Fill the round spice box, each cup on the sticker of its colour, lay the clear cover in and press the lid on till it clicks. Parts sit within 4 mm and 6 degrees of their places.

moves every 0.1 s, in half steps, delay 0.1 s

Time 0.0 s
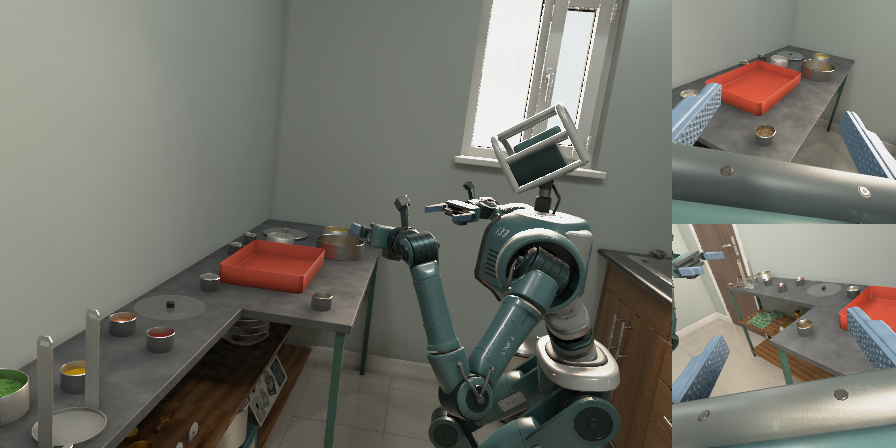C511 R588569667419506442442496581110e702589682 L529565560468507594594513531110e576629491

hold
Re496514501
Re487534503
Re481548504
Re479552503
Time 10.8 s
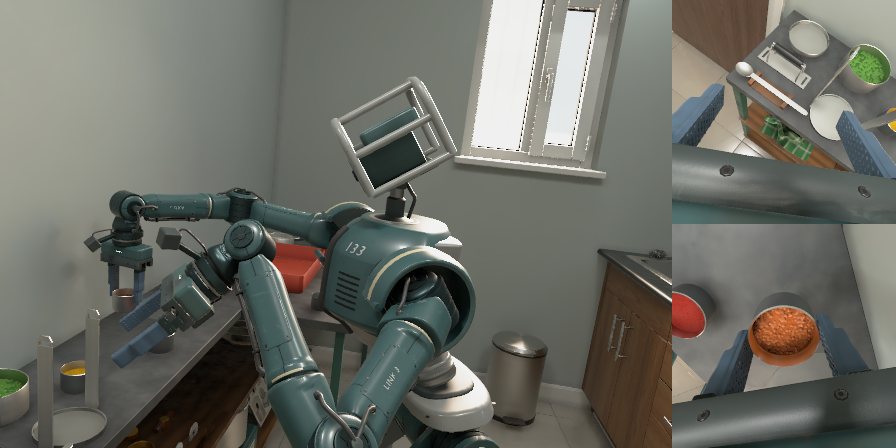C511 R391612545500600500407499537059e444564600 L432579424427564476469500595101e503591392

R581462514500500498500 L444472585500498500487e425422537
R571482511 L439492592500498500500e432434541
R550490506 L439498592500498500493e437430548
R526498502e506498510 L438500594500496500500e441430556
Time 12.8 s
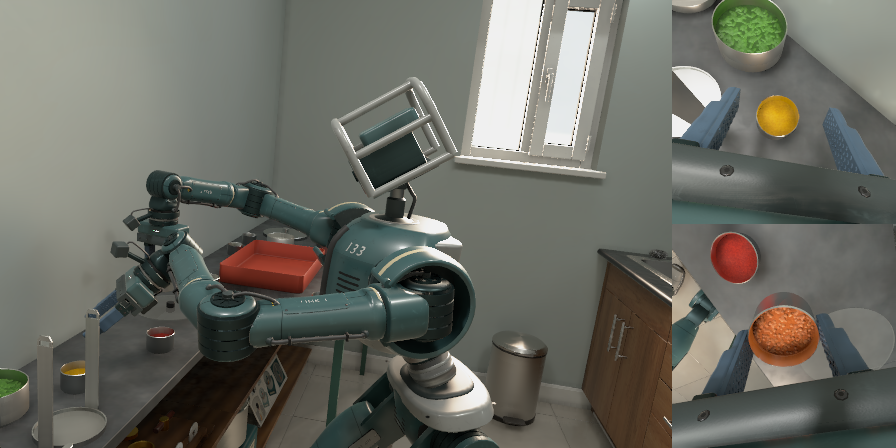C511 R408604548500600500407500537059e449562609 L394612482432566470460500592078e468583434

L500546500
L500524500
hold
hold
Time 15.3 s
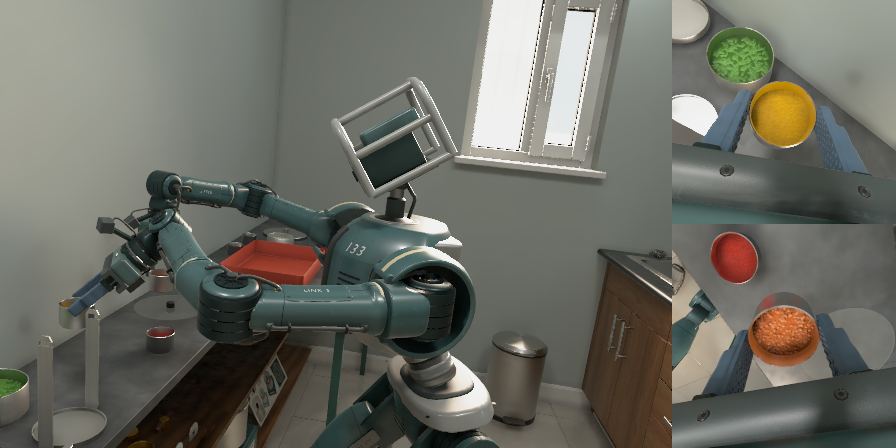C511 R408604548500600500407500537059e449562609 L388590481429566475467500594051e468568434

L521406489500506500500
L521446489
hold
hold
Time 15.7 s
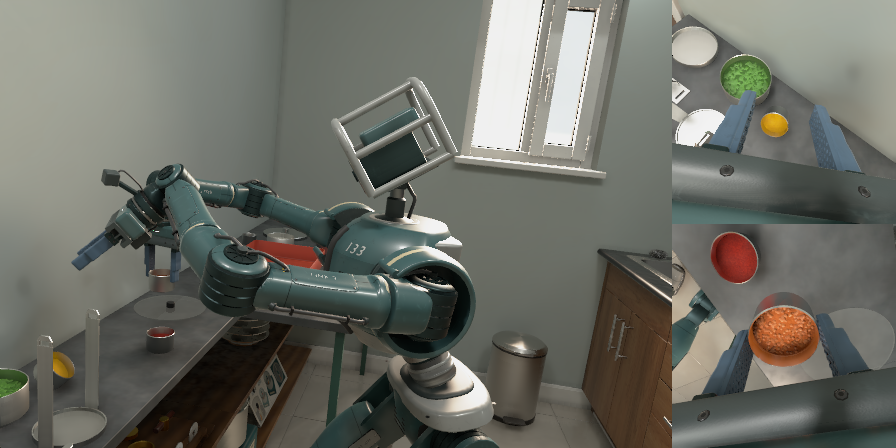C511 R408603548500600500407500537059e449562609 L392574479429566478470499595051e469561432

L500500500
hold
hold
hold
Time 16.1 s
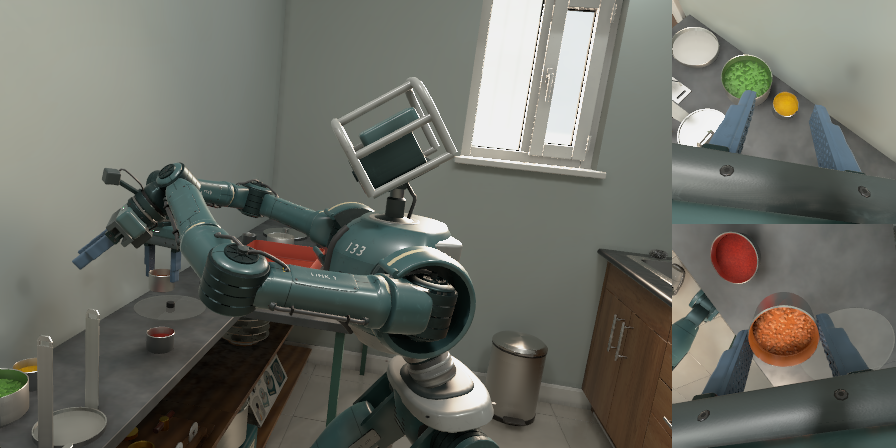C511 R408604548500600500407500537059e449562609 L392574479429566478470499595051e469561432

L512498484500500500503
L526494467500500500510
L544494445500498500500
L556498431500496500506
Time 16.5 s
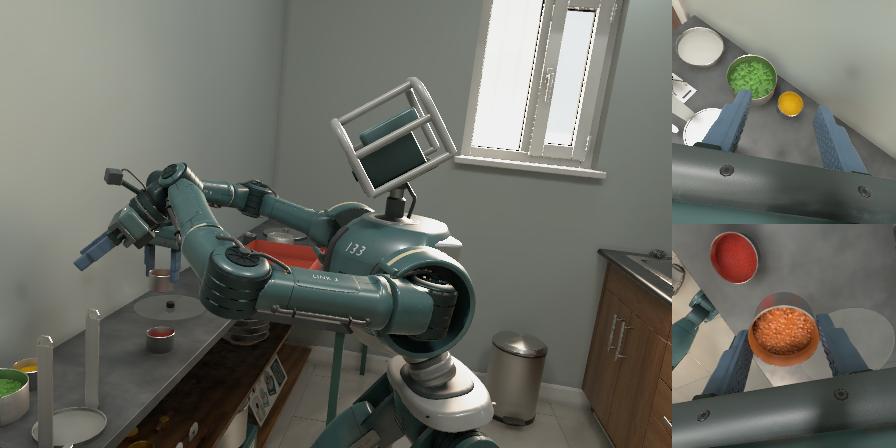C511 R408604548500600500407500537059e449562609 L394573476429566478470499595061e471561428

L565500419
L570500416500496500506
L570500414
L570500414499496498505
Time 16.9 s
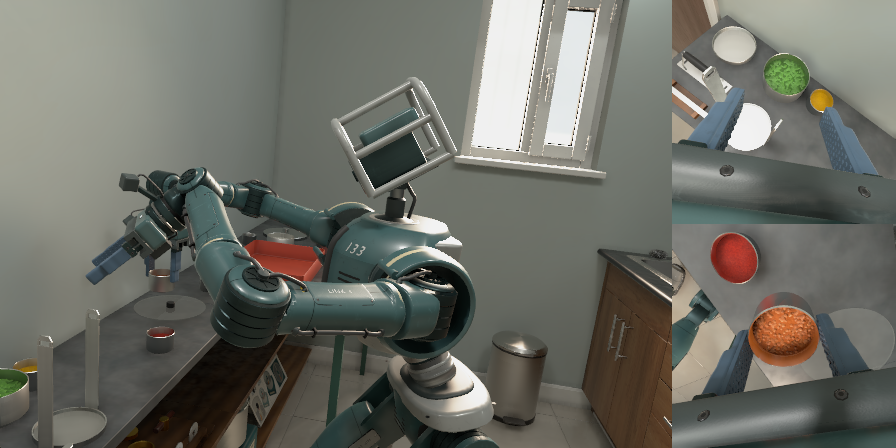C511 R408604548500600500407500537059e449562609 L408573460429566476467499595073e480563411

L570500414499496498500
L570500416
L570500414500496500500
L571500412
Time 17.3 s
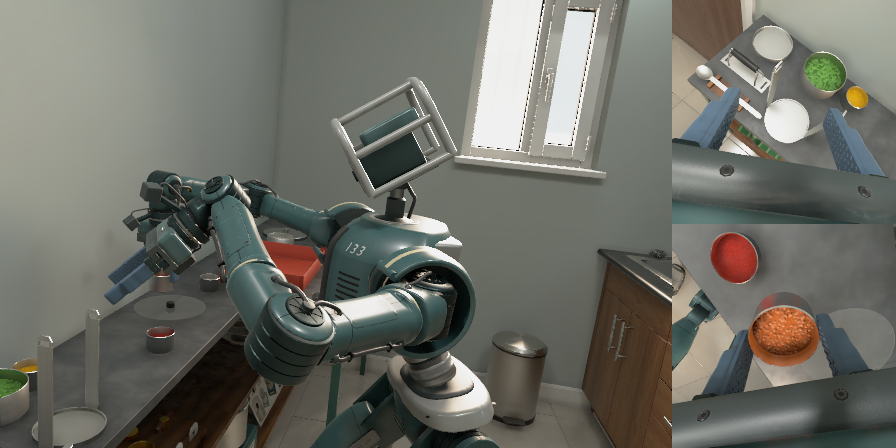C511 R408604548501600500407500537059e449562609 L424573439429566474465500594078e499567391

L570500414500496498500
L568500416500496498500
L568504416500496500500
L567512420500496500500
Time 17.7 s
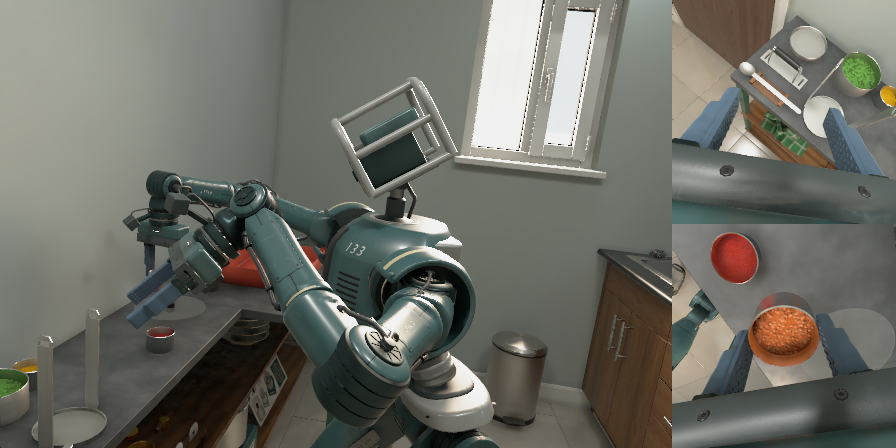C511 R408604548501600500407500537059e449562609 L438573423430566473463499593078e516569383

L557530434
L543548451498498500500
L526564469
L512570482
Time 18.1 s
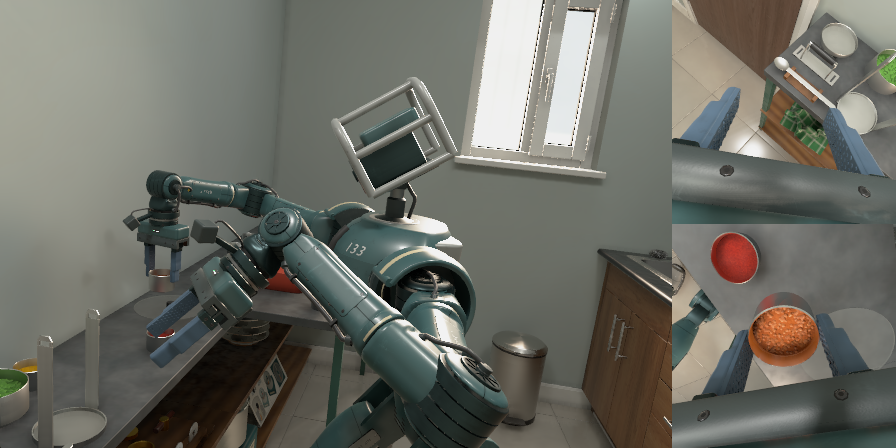C511 R408604548500600500407500537059e449562609 L450581407430565470461500592078e543573378

L506574493
L502572499
L501560502502500500500
L500542500
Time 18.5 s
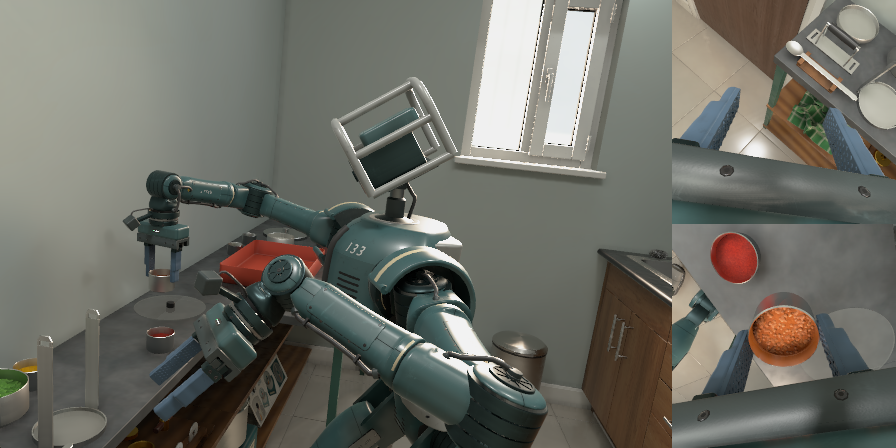C511 R408604548500600500407500537059e449562609 L451597406431566470461500592078e549574379

L500522500
hold
hold
hold
L500500500 B499500497
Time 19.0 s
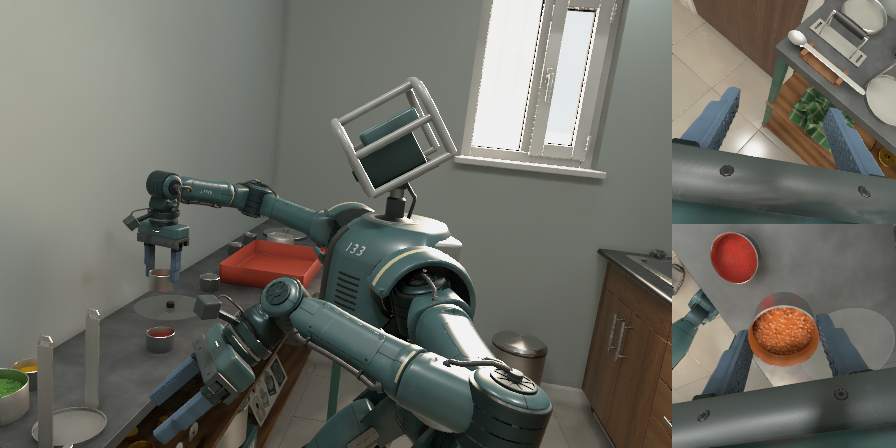C511 R408604548500600500407500537059e449562609 L451601406430566471461500592078e550574379

B495499486
B491497472
B486496458
B482495446
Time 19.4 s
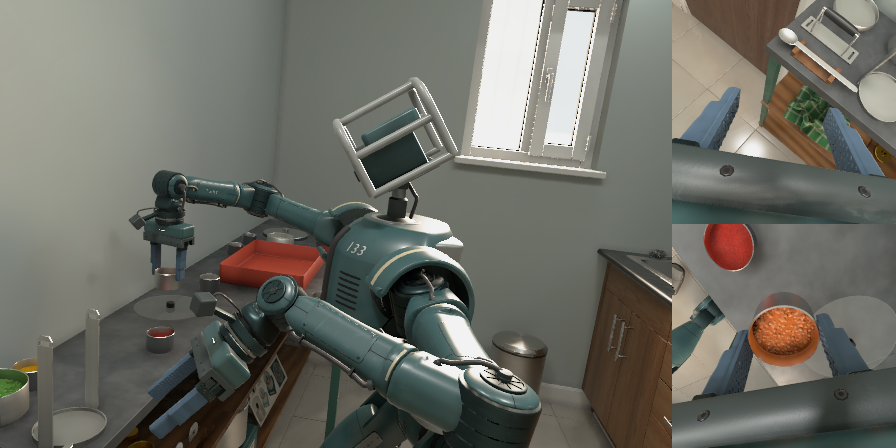C511 R412604557501600501409500542059e460562617 L448601412429566475466500594078e543574380

B478495436
B476494430
B475494426
B476494426
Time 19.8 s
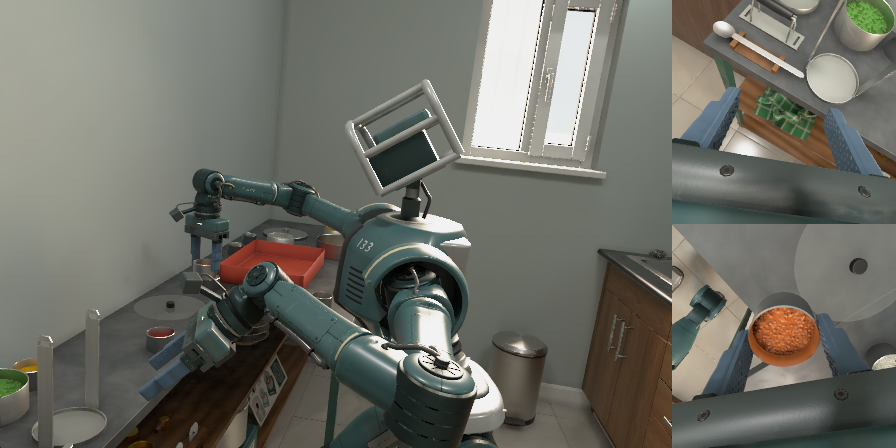C511 R432604585501600500419500559059e492562636 L438601436425566489485500599078e525574387

B477495432
B479495438
B483496447
B487497460
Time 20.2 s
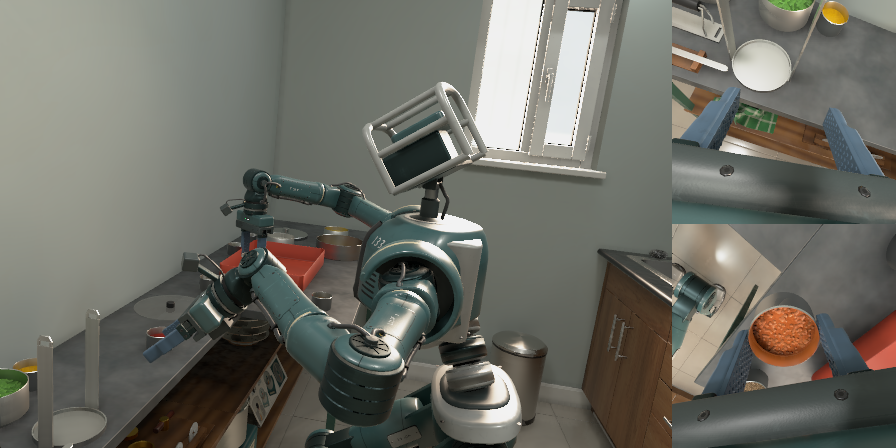C511 R454604607500600500431500572059e518562645 L434601460425566502503500600078e512574394

B491498474
B496499488
B499497491
B500494482
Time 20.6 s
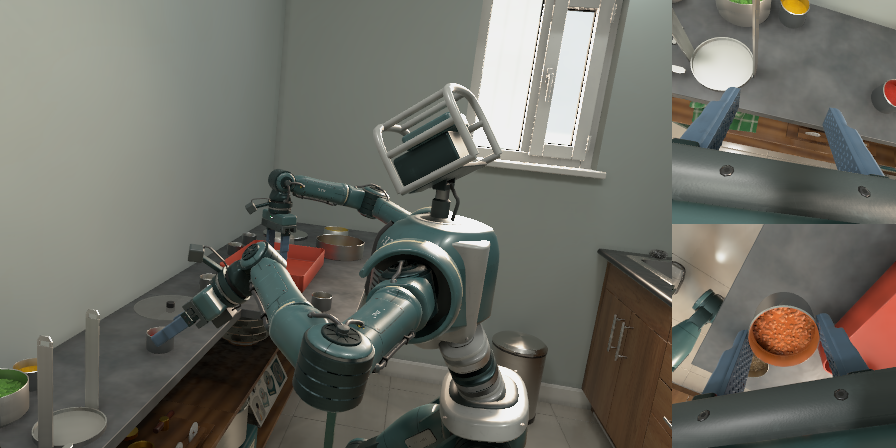C511 R467603616500600500438500578059e533562649 L434600471425566509512500599078e505574399

B499489467
B497484453
B496480442
B495478433
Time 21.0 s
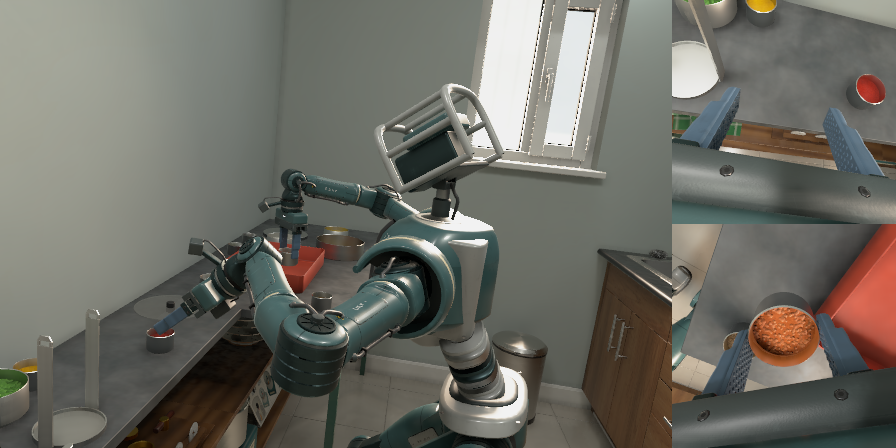C511 R479604631501600500447500585059e553562658 L431601491427566517523500597078e492574414

B495476428
B495476427
B495476428
B495478434
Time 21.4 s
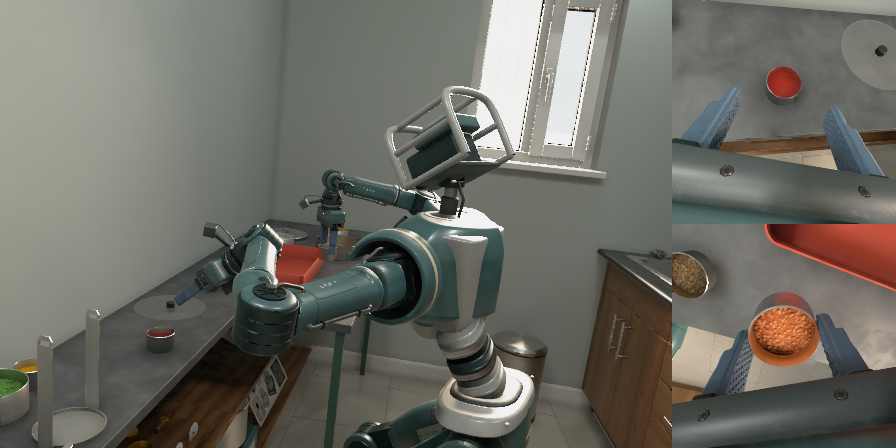C511 R510604656500600500466500594059e588562666 L433601530432566533543500590078e476574441

B496481442
B497484451
B498488464
B499493478
